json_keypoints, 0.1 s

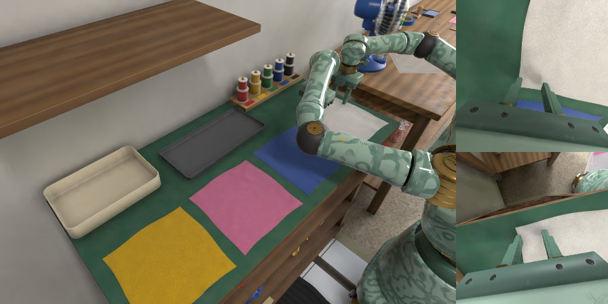R 606 -91 820, -1 -1 -100, -100 0 1, 40. L 610 94 826, 1 -1 -100, -100 1 -1, 40. Base. Camera 180 906 1480, 53 -49 -69, -68 -73 0
{"right": {"points": [607.2, -90.4, 940.2, 636.5, -91.4, 820.0, 576.5, -91.5, 820.4]}, "left": {"points": [608.1, 94.5, 946.5, 579.6, 93.7, 826.1, 639.5, 93.3, 826.8]}, "base": [0.0, 0.0, 0.000]}

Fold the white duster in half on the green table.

{"right": {"points": [606.7, -90.4, 936.4, 636.2, -91.4, 816.3, 576.2, -91.4, 816.6]}, "left": {"points": [608.9, 93.6, 942.7, 580.4, 92.7, 822.3, 640.3, 92.3, 823.0]}, "base": [0.0, 0.1, 0.000]}
